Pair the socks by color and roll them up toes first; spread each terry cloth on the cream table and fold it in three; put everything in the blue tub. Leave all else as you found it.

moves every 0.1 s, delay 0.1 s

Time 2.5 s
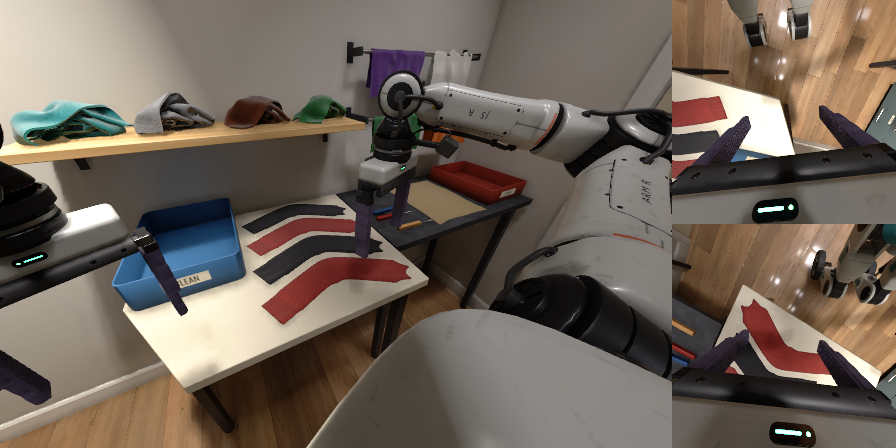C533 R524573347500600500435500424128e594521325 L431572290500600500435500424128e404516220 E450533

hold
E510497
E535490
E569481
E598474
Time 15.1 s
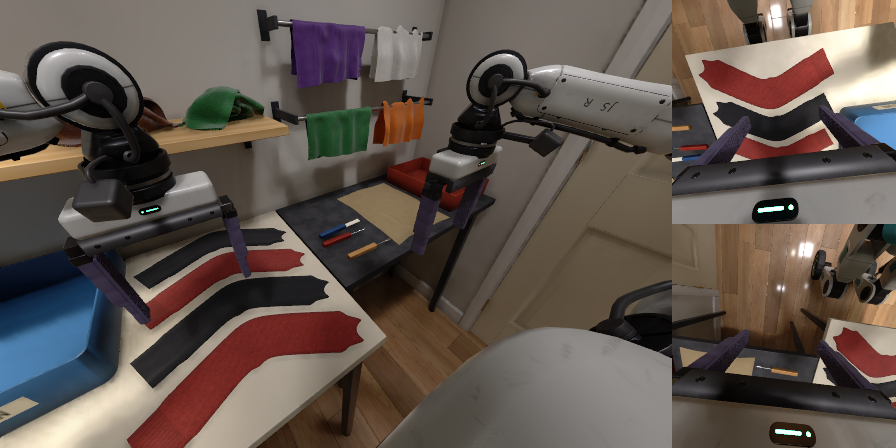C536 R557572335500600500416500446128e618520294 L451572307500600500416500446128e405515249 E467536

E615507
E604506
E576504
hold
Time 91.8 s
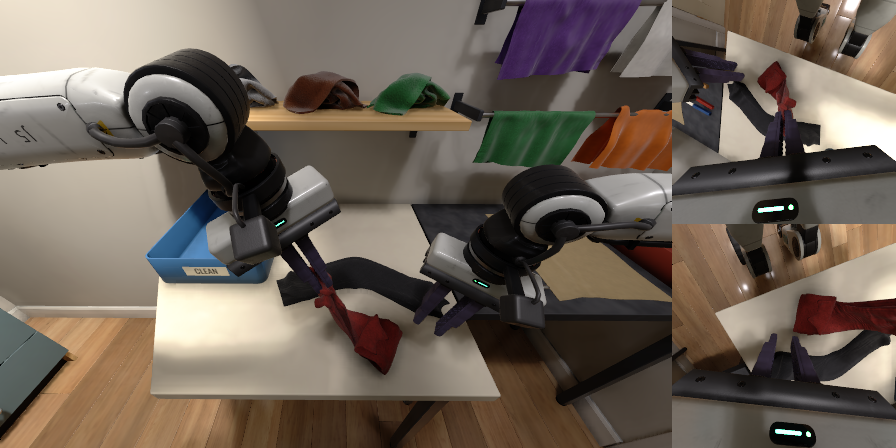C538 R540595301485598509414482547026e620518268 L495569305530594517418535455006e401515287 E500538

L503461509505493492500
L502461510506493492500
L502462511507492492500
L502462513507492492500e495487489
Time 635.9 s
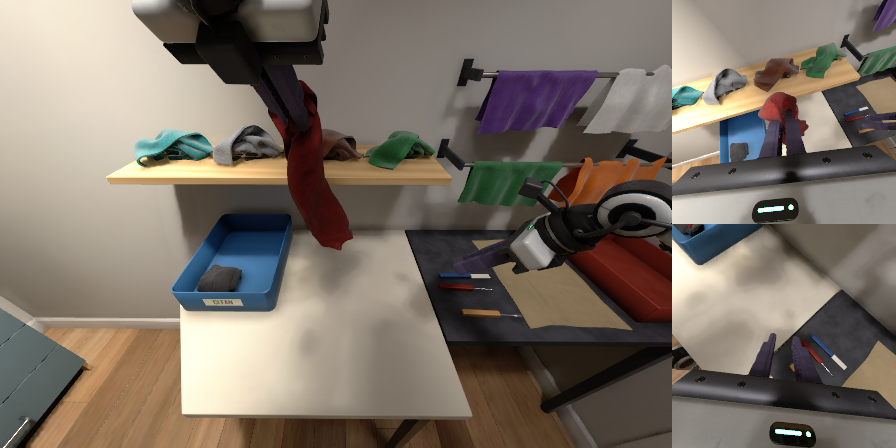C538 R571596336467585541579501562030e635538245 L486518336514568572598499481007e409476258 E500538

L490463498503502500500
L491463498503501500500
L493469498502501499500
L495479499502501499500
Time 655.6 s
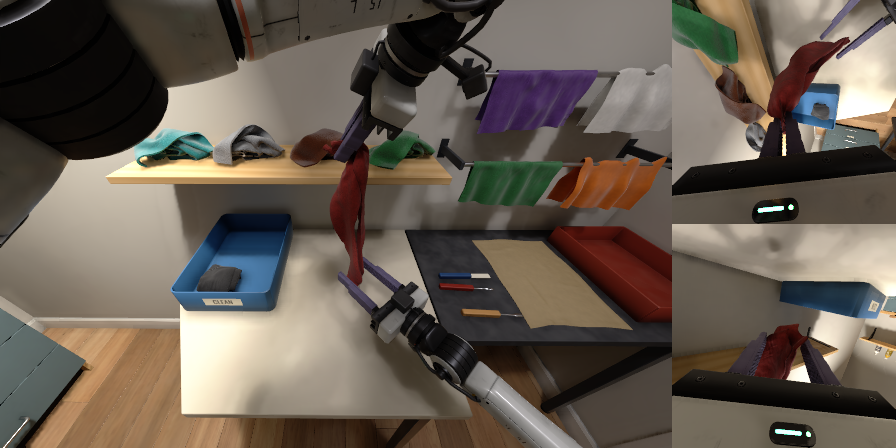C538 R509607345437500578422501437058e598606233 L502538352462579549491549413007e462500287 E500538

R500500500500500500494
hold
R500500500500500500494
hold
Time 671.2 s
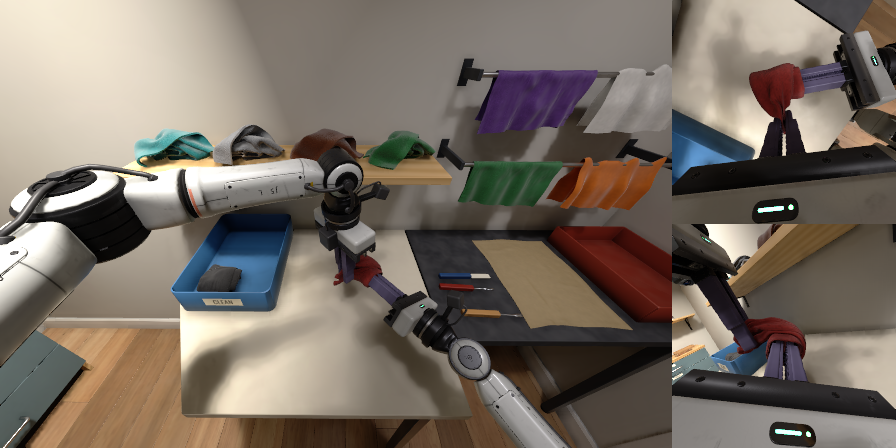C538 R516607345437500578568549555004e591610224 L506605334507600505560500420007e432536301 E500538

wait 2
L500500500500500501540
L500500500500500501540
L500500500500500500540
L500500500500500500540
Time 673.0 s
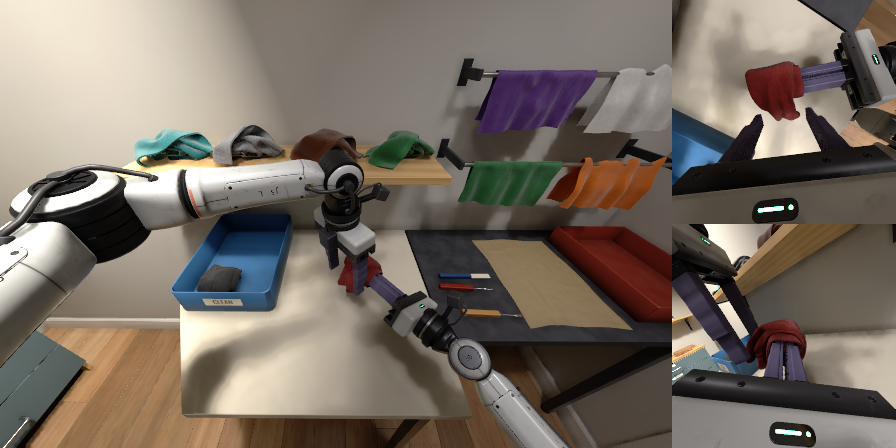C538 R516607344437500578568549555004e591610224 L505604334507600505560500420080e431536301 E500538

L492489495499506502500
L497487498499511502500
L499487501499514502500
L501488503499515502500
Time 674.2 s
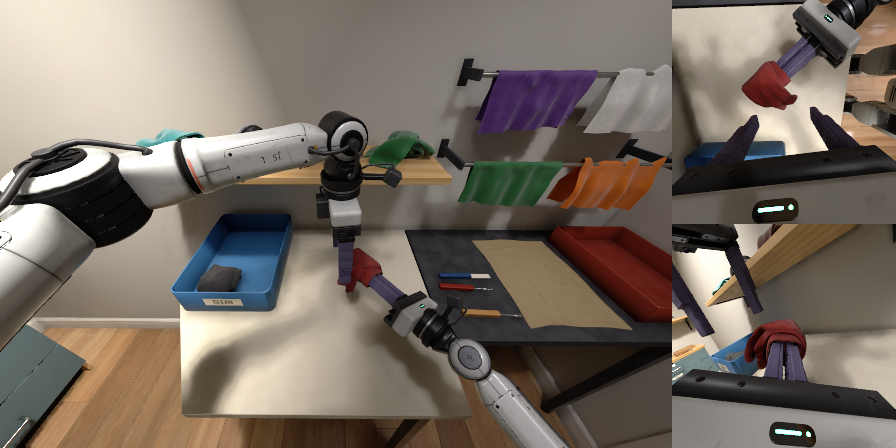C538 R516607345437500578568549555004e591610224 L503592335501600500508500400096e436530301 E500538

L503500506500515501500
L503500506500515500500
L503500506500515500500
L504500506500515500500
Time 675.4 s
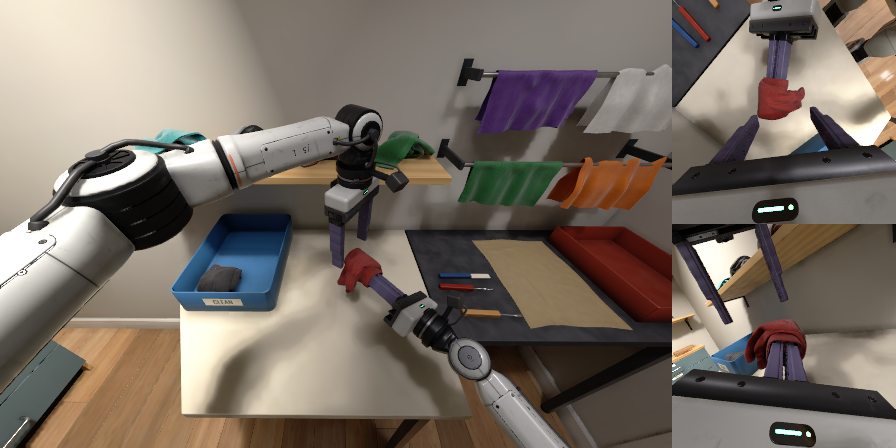C538 R516607345437500578568549555004e591610224 L509591343500600500441500419096e448530300 E500538

L506500507500515500500
L505500506501512500500
L504500504501508500500
L501500502500504500500
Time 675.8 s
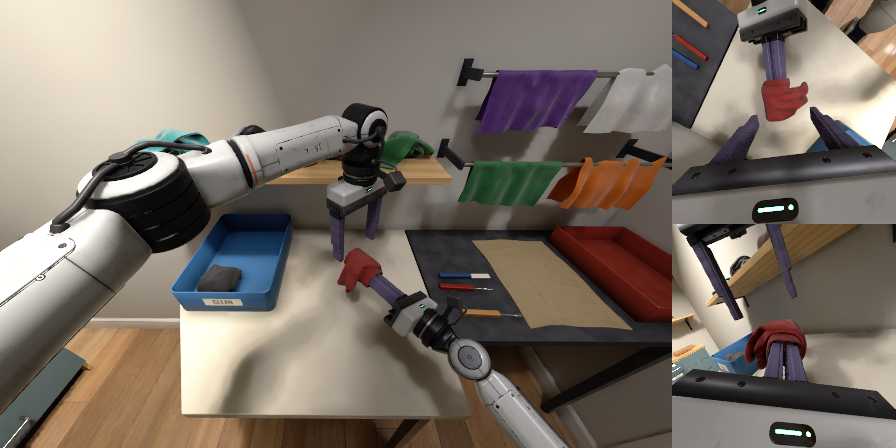C538 R516607345437500578568549555004e591610224 L512591346500600500425500434096e453530300 E500538

hold
hold
R500500500502500498510 L501500500500500500525
R500500500504500495504
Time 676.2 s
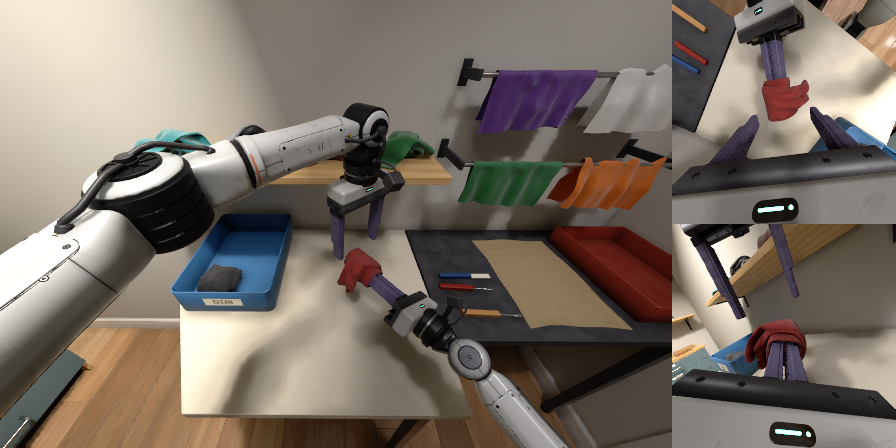C538 R516607345437500578568549555004e591610224 L512591347500600500422500437096e454531299 E500538

R500500500507500491500 L500502500
R500500500509500488500 L499503500
R500500500510500488500 L499505500
R500499500510500488500 L500506500
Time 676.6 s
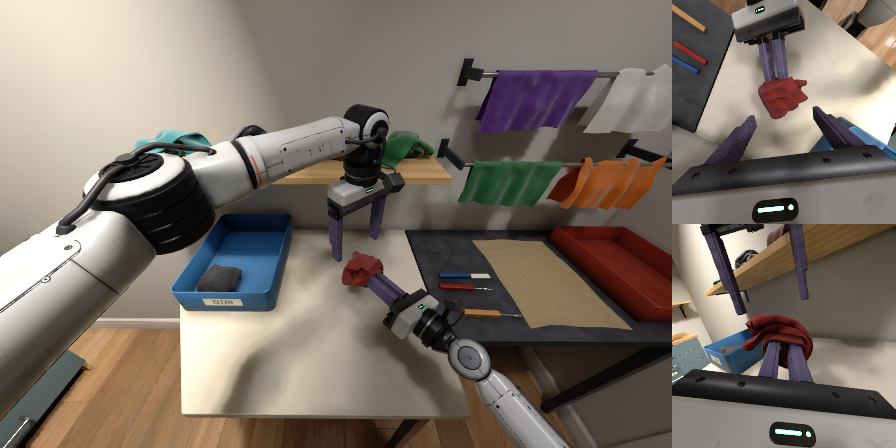C538 R516607344437500578573534559010e592610225 L512592347500600500422500437117e454531299 E500538

R500500500510500487500 L501507500
R500500500510500488500 L501508500
R500500500510500488500e498501499 L500509500
R500500500510500488500e492504496 L500510501
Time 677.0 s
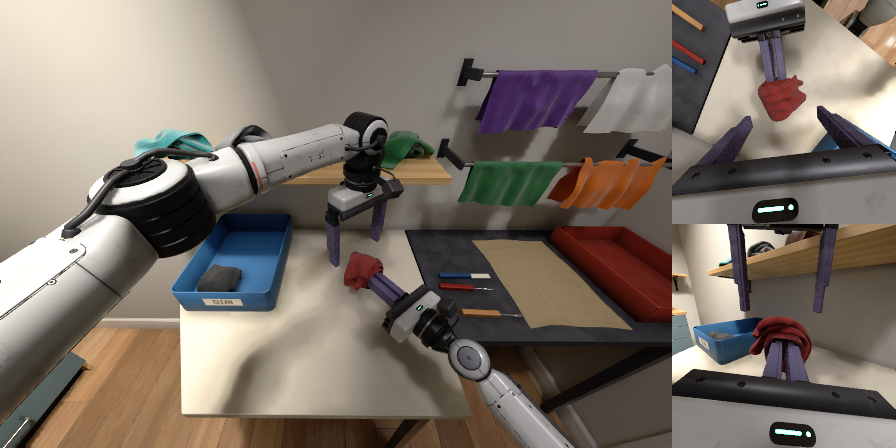C538 R516607344437500578578510562007e594609226 L512595347500600500422500437121e454532300 E500538

R500500499509500488500 L500510501
R500500500509500489500e500499500 L500511500
R500500500507500491500 L500514500
R500500500505500494500 L500518501
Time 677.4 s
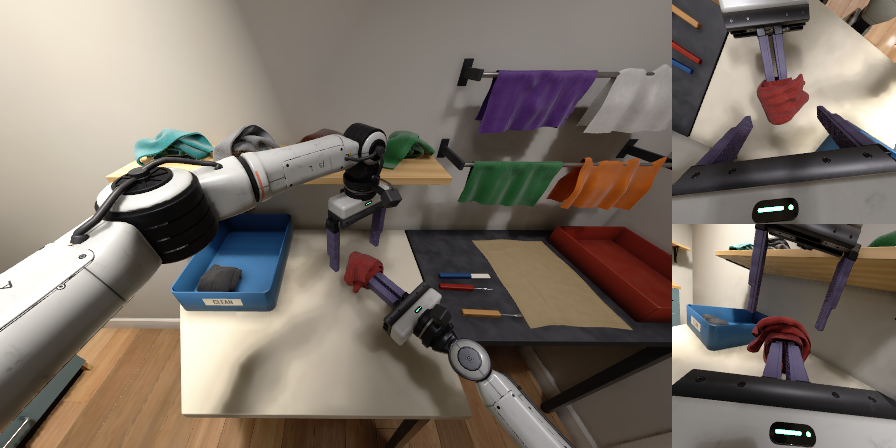C538 R516607344437500578577486562007e592610225 L512600347500600500422500437121e454535300 E500538

R500499500504500496500 L501522501
R500500500503500496500 L502523501
R500500500503500496500 L501519501
L501514501
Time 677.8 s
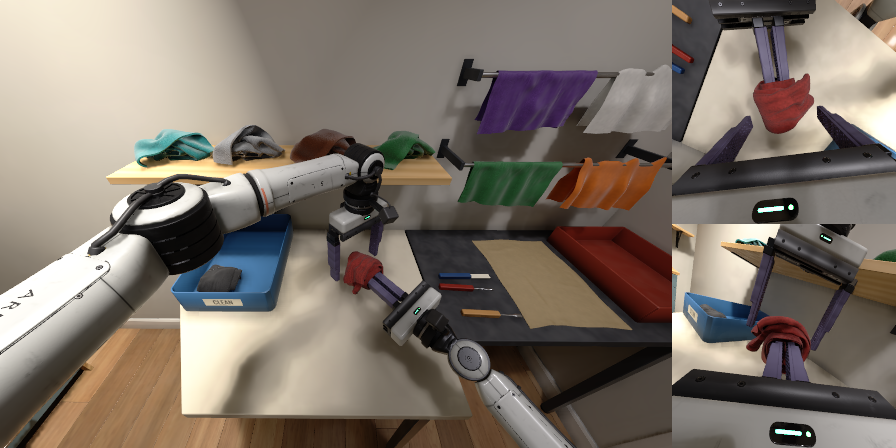C538 R516607344438500578576476561007e593609225 L512609347500600500422500437121e455540300 E500538

R500500500501500499500 L500508500
hold
hold
hold
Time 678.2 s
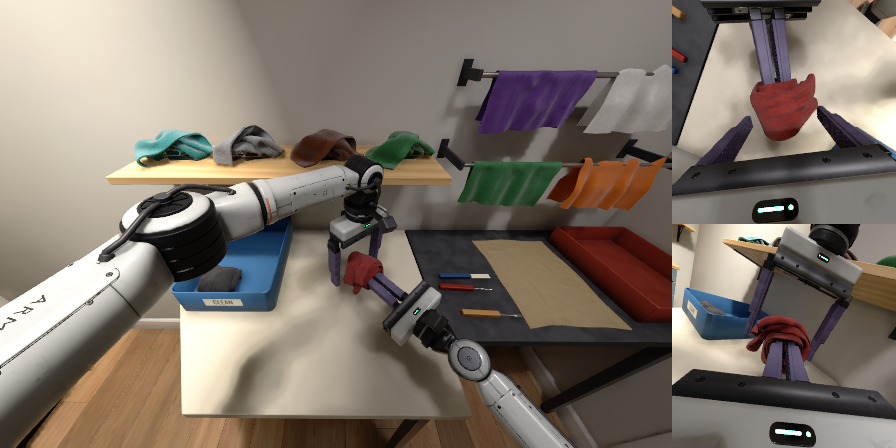C538 R516607344438500578575473560007e594609225 L513613348500600500422500437121e455542300 E500538

hold
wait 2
L500500500500500499494
hold
L500500500500500500494
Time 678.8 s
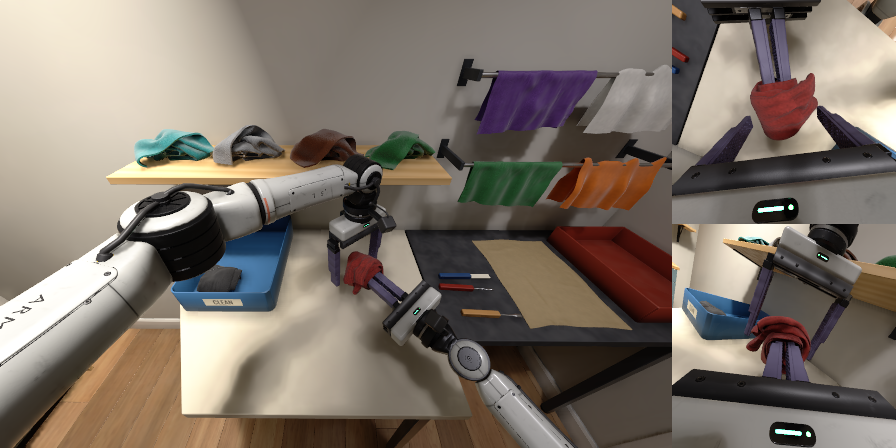C538 R516607344438500578575473560007e594609226 L512613348501600500422500437121e454542300 E500538

hold
L501500500500500500494
L500500500
L500500500500500500494
hold
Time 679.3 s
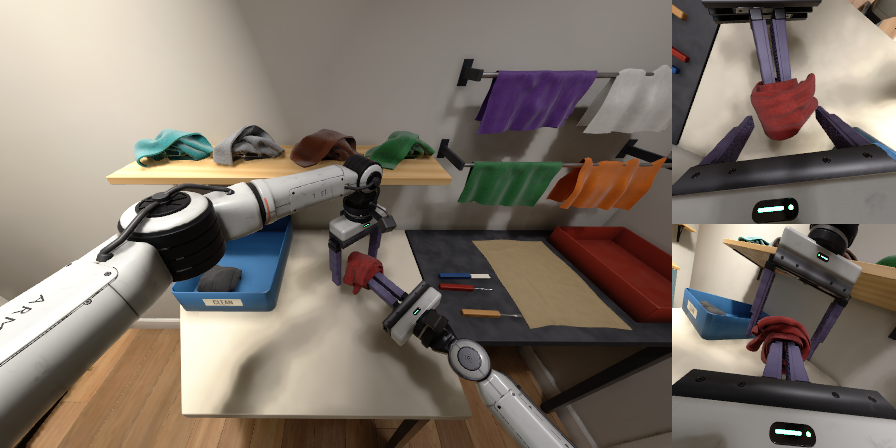C538 R516607344438500578575473560007e594609225 L513613348501600500422500437115e454542300 E500538

hold
L500500500500500500494
hold
L500500500500500500494
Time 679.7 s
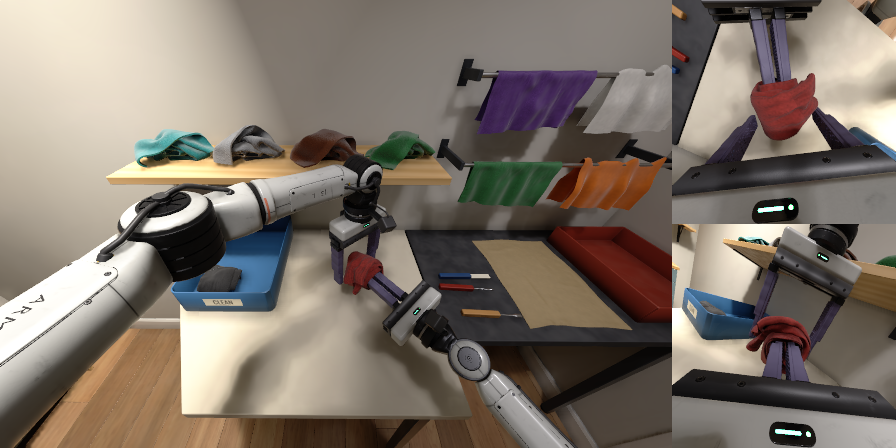C538 R516607344438500578575473560007e594609225 L513613348500600500422500437103e455542300 E500538

hold
L500500500500500500494
hold
L500500500500500500494
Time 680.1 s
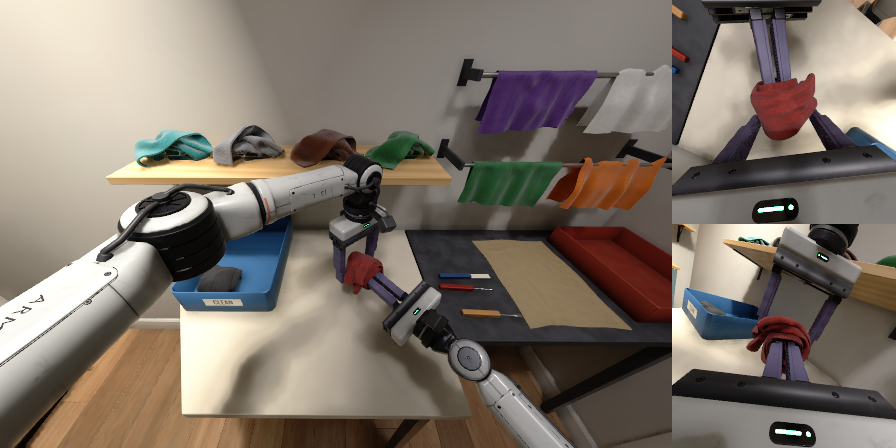C538 R516607344438500578575473560007e594609225 L513613348500600500422500437091e455542300 E500538

hold
L500500500500500500494
hold
L500500500500500500494
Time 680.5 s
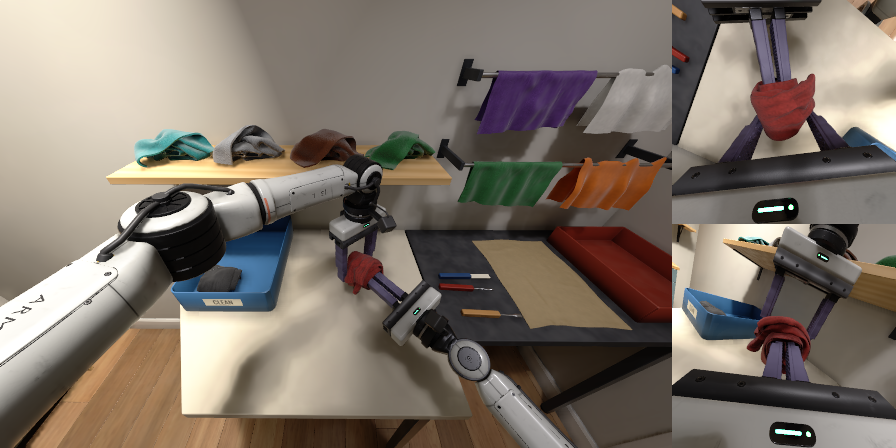C538 R516607344438500578575473560007e594609225 L513613348500600500422500437079e455542300 E500538

hold
L500500500500500500494
hold
L500500500500500500494
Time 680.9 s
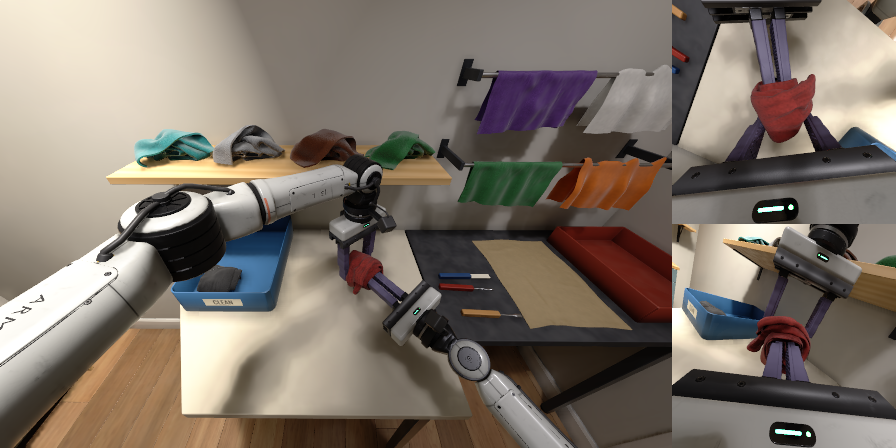C538 R516607344438500578575473560007e594609225 L513613348500600500422500437067e455542300 E500538

hold
L500500500500500500494
hold
L500500500500500500494
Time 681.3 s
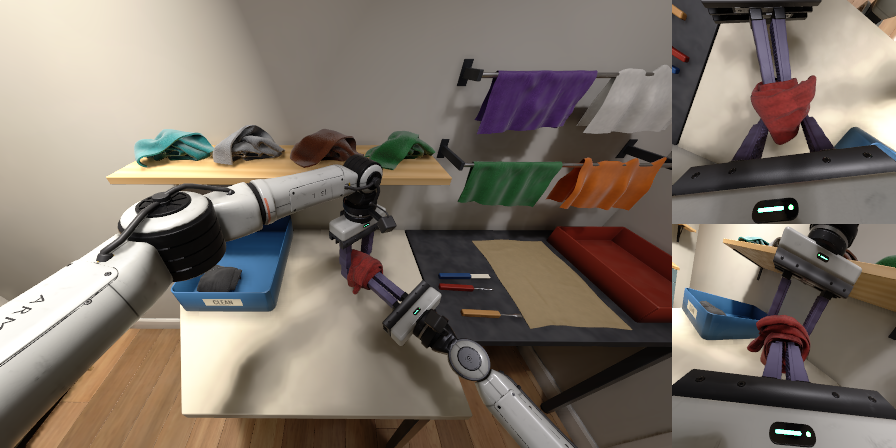C538 R516607344438500578575473560007e594609225 L513613348500600500422500437055e455542300 E500538

hold
L500500500500500500494
hold
L500500499500500500494
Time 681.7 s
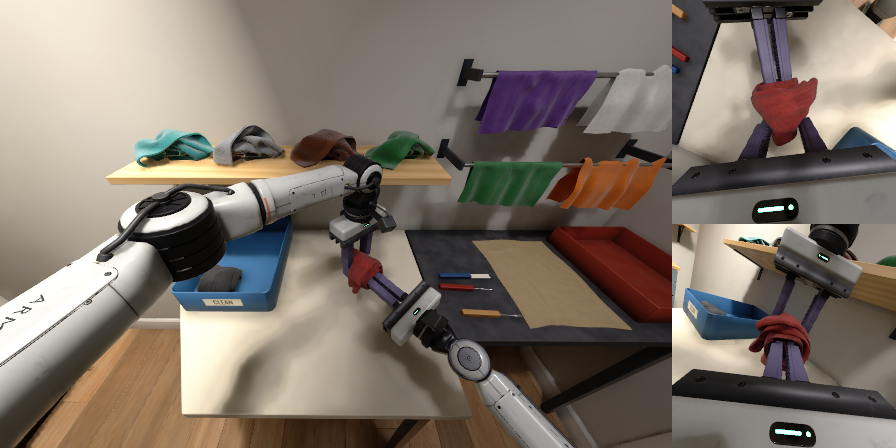C538 R516607344437500578575473560006e594609225 L513613348501600500423500437044e455542300 E500538

hold
L500500499500501500494
hold
L501500498499500500494
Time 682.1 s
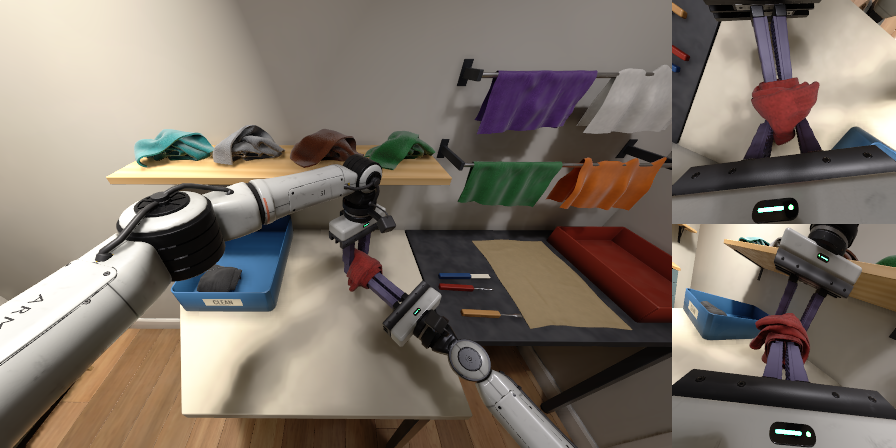C538 R516607344437500578575473560006e594609225 L512613348501600501422501437034e454542300 E500538

hold
L501500497500501500494
hold
L501500497499500500494
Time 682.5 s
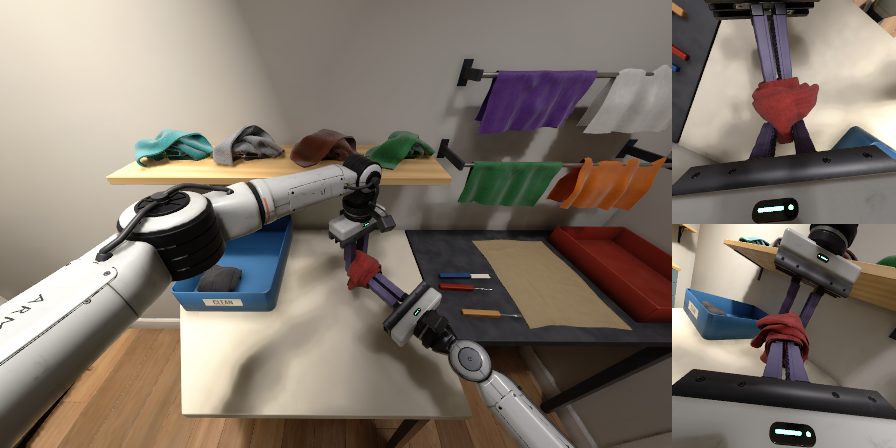C538 R516607344437500578575473560006e594609225 L512613348501600501423501437024e454542300 E500538

hold
L502501497499501500494
hold
L502500497499501500494
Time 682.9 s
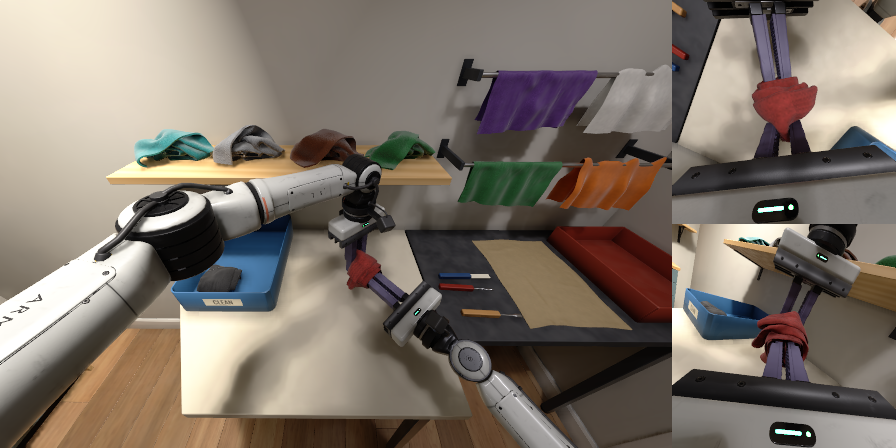C538 R516607344437500578575473560006e594609225 L512613348500600501423501437016e454542300 E500538

hold
L503500497500500500495
hold
L502501497
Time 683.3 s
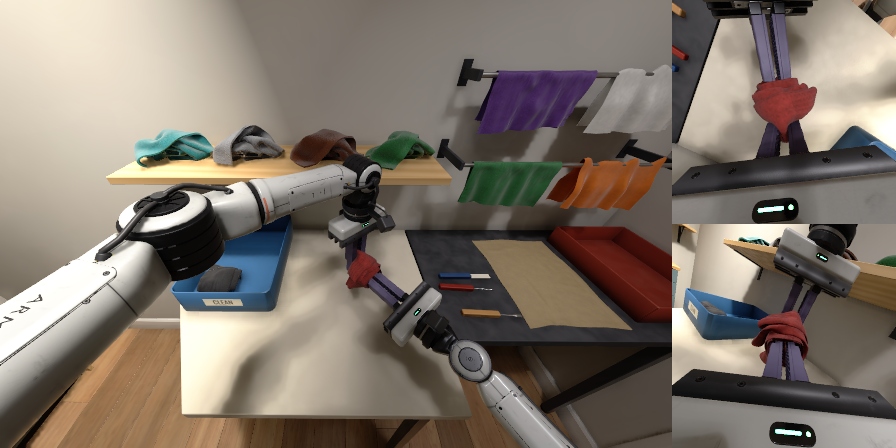C538 R516607344437500578575473560006e594609225 L512613348500600501423501437012e454542300 E500538

hold
L502501497499501500496
hold
hold
hold
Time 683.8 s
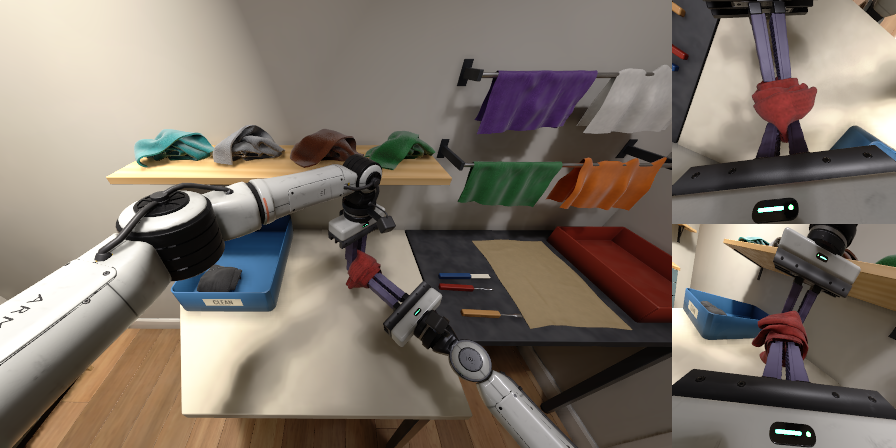C538 R516608344437500578575473560006e594609225 L512613348500600501423501437012e454542300 E500538

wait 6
R499499502502500497500
R499499502504500495500e499501502
R500499501507500492500
R500499501509500489500e495502498
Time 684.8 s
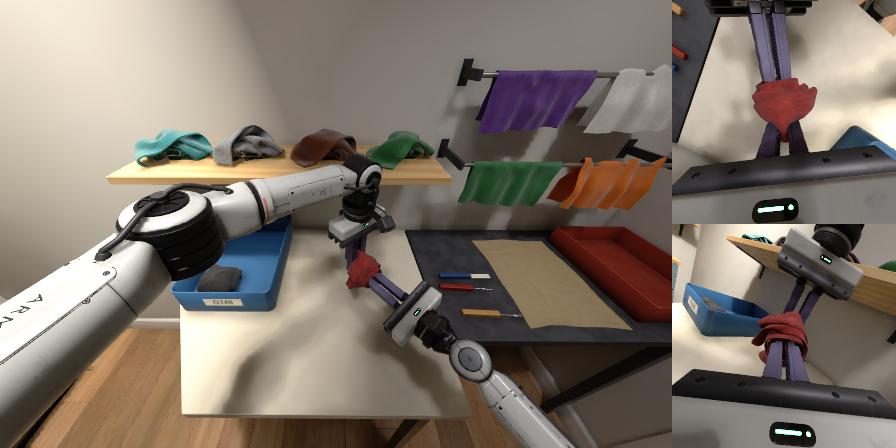C538 R516607344437500578574467559007e594609225 L512613348500600501423501437012e454541300 E500538

R500499501510500488500e490505496
R500499500510500489500
R500499500510500489500
R500499501510500488500
